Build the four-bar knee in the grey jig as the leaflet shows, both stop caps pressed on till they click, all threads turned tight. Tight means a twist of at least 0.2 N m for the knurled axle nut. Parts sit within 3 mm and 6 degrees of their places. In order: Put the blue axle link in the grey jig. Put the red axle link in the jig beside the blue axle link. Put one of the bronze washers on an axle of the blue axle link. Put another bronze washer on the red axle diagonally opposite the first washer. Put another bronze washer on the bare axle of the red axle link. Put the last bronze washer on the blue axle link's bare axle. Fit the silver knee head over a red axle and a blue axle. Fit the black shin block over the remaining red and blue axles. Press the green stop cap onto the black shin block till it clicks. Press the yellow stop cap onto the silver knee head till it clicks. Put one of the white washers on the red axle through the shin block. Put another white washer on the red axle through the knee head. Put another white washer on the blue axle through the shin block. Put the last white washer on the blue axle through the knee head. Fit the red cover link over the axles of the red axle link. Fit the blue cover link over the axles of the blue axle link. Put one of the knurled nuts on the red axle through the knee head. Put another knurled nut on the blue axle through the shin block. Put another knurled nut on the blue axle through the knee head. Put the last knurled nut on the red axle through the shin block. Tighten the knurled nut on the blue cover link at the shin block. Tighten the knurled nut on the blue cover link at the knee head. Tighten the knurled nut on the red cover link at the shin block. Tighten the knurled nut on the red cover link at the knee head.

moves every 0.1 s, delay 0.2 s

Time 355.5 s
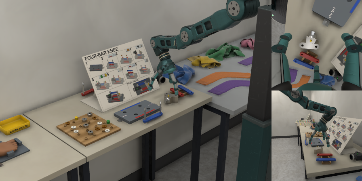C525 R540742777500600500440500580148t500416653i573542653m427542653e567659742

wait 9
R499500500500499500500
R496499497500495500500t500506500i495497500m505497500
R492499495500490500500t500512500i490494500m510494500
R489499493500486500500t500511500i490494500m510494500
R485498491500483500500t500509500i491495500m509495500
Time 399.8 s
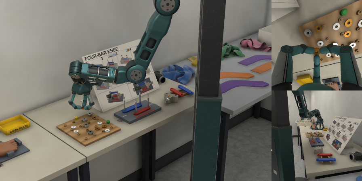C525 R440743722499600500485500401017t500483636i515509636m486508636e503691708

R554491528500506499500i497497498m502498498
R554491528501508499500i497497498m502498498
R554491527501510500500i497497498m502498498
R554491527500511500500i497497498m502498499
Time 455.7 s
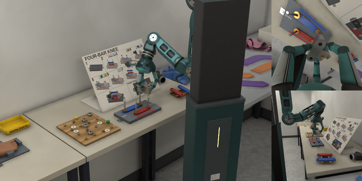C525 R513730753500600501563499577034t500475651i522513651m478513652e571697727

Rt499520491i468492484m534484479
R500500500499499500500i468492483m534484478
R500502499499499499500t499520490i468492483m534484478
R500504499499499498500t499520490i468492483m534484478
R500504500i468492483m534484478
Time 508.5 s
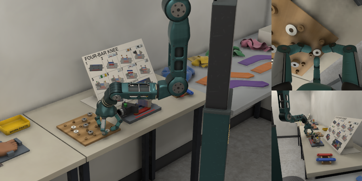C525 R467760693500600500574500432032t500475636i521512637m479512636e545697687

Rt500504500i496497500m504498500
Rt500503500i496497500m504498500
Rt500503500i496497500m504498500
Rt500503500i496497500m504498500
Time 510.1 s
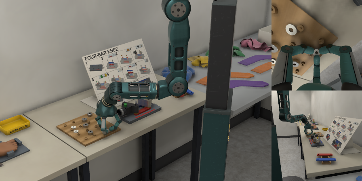C525 R467759693500600500574500432017t500483636i514508636m485509636e545697687

R505483506500504500500
R511481513500508500500
R520480523500514500500
R527480532500519500500
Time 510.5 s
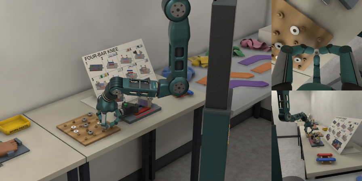C525 R468752695500600500571500429017t500483636i514508636m485508636e546697687

R531480537500523500500
R533480539500524499500
R534479540501525499500
R533479539501525499500
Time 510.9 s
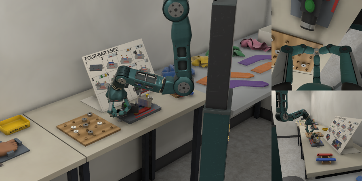C525 R480744708499600499548499412017t500483636i514508636m485508636e553696686

R532481537501523499500
R529483535500521499500
R525488530500517499500
R519493523501513499500
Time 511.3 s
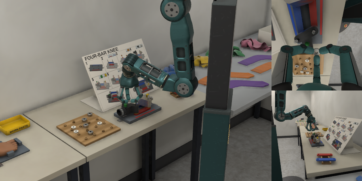C525 R494735724500600499515499401017t500483636i514508636m485508636e555695682

R511497513501507499500
hold
R500500501
hold
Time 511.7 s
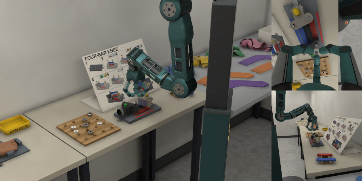C525 R501733732500600499499499400017t500483636i514508636m485508636e553696680

R500502500
R500507499
R500511499
R500512499
R500511500
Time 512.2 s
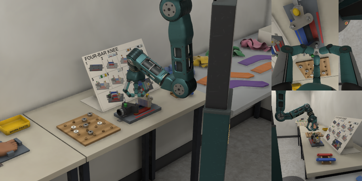C525 R501734732500600499499499400017t500483636i514508636m485508636e553696680

R499508500
R500506500
R500506500m503497498
R500508500m503497498
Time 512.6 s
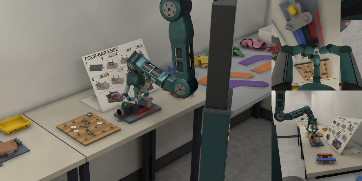C525 R501738732501600499499499400017t500483636i514508636m485508636e554695679

R500509500i497497498m503497498
R500509500i497497498m503497498
R500509500i497497498m503497498
R500508500i497497498m503497498
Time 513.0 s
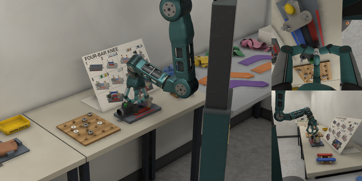C525 R501742732500600499499499400017t500483636i514508636m485508636e555695679

R500506500i497497498m503497498
R500504500i497497498m503497498
R500502500m503497498
Rm503497498
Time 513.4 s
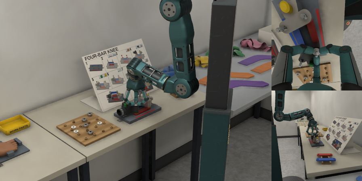C525 R501745732500600499499499400017t500483636i514508636m485508636e555695678

Rm503497498
Rm503497498
Ri498498498m502498498
Rt500501500i499499500m501499500
Rt500499500i501500500m499500500
R500500500500499500500t500498500i501501500m499501500
Rt500497500i502501500m498501500
Rt500495500i506503500m495503500
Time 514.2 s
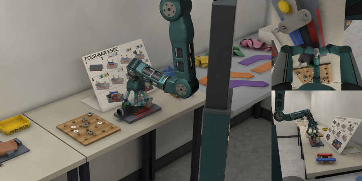C525 R501745732500600499499499400017t500483636i514508636m485509636e555695678

R500498500500501500500
R500494500
R499488500
R495482497
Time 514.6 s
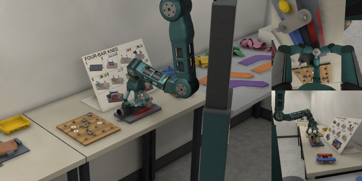C525 R501745732500600499499499400027t500478636i518511636m481511636e555695678

R488479493
R474486485
R460496478500499500500
R452505473
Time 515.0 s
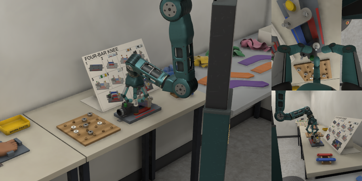C525 R499738731500600500499500400029t500477636i520512636m480512636e553696680

R450510471500498500500
R449512470
R450511470
R451511471499499501500
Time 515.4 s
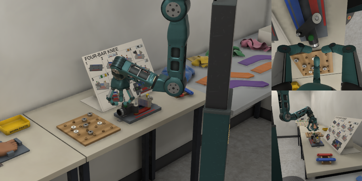C525 R480739720501600500501500400030t500477636i520512636m480512636e542697687

R450511472499498501500
R450511471
R450511471500498500500
R453511472
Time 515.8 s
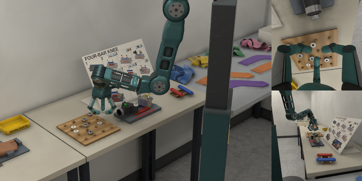C525 R459744708500600500503500400030t500477636i520512636m480512636e524695688

R456511474500499501500
R465512479499499501500
R474512485
R487507492
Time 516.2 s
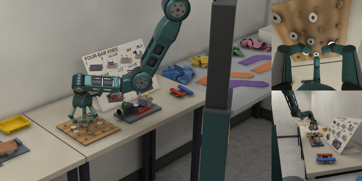C525 R438749696501600501505501400030t500477636i520512636m480512636e504688684

R496502498
hold
hold
hold
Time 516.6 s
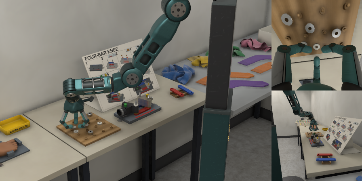C525 R431752692500600500505500400030t500477636i520512636m480512636e496683682

hold
R500504500
R500509500501499500500
R500512500
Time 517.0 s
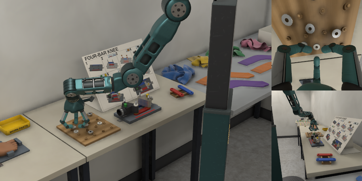C525 R431752692500600500505500400030t500477636i520512636m480512636e497683682

R500513500500500500500
R500512501
R500510501
R500506500
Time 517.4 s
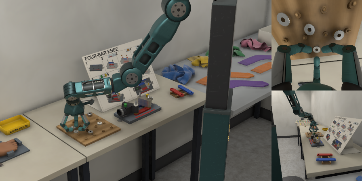C525 R431757692500600500506500400030t500477636i520512636m480512636e495683681

R500503500
R500501500
R500501500t500500501
hold
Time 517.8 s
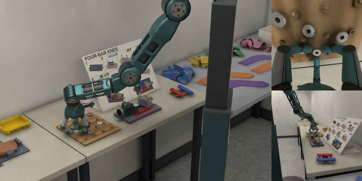C525 R431760692500600500506500400030t500477636i520512636m480512636e494682681

Rm500500501
Rt500503500i498499500m502499500
Rt500505500i496498500m504498500
hold
Rt500504500i496498500m504498500
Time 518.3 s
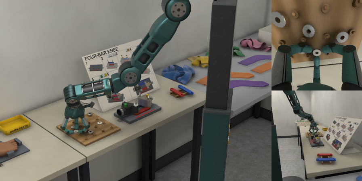C525 R431760692500600500506500400029t500478636i520511636m480511636e494682681

Rt500503500i496498500m504498500
Rt500503500i496498500m504498500
Rt500499500i499500500m501500500
Rt500500499i498499498m502499498
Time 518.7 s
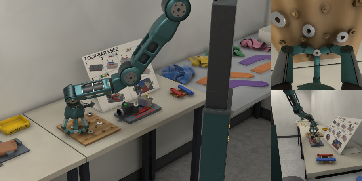C525 R431760692500600500506500400018t500483636i515509636m485509636e494682681

Rt500501498i497498497m503498497
Rt500503499i496498498m504498498
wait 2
R500497500
R500494500
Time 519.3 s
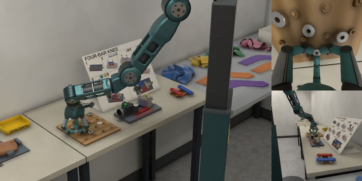C525 R431760692500600500506500400017t500483636i515509636m485509636e494682681

R500490500
R500485501
R505478503500501500500
R512473507500503500500
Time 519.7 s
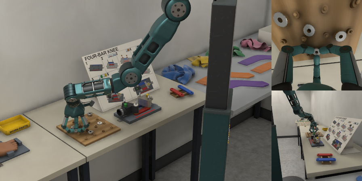C525 R431757692500600500506500400017t500483636i514508636m485508636e495683682

R526475517500507500500
R541480527500511500500
R550486533500513499500
R553489536500513499500
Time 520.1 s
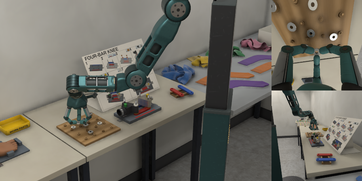C525 R436747695500600500501500400017t500483636i514508636m485508636e502687684

R553491536500513499500
R553491535500512499500
R553491534501513499500
R553491535501514500500
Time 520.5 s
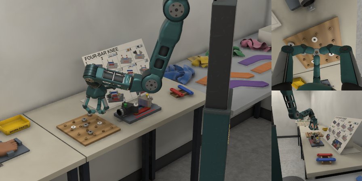C525 R458742710500600500482500402017t500483636i514508636m485508636e520694688

R553491535501514500500
R553490535500515499500
R553490535500515499500
R552491535501516499500
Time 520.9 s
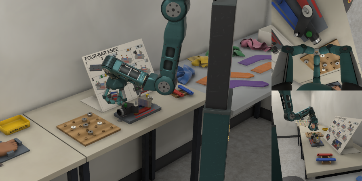C525 R481738724499600500463500407017t500483636i514508636m485508636e536696689

R550492534501517499500
R547493532501517499500
R540496528501515499500
R531499522501511499500
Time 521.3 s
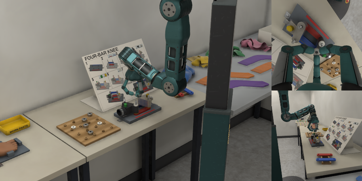C525 R503734739499600500443499418017t500483636i514508636m485508636e543697686

R517501512500506499500
hold
R500500501
hold
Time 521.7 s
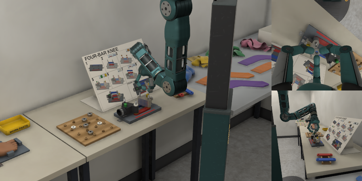C525 R516733747499600500430499429017t500483636i514508636m485508636e543697686

R500501500
R500506500
R500511500
R499512500
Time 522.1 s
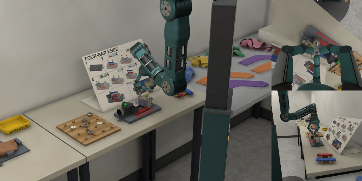C525 R517733748500600500430500429017t500483636i514508636m485508636e543697686

R499511500
R500508500501500500500
R501507500t500502498i498498499m503497498
R500506500i498498499m503497498
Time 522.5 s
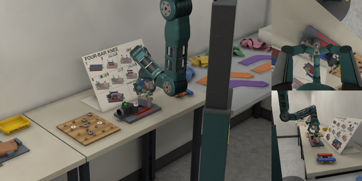C525 R516737748500600500430500429017t500483636i514508636m485508636e543697685

R500507500i498498498m503497498
R500509501i498498498m503497498
R500510500i498498499m503497498
R500509500i498498499m503497498
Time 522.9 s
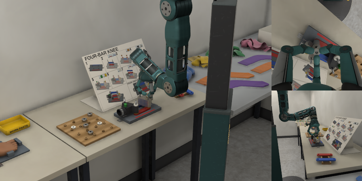C525 R516740748500600501430500429017t500483636i514508636m485508636e544697684

R500508500i498498499m503497498
R500506500i498498498m503497498
R500504500i498498498m503497498
Ri498498498m503497498
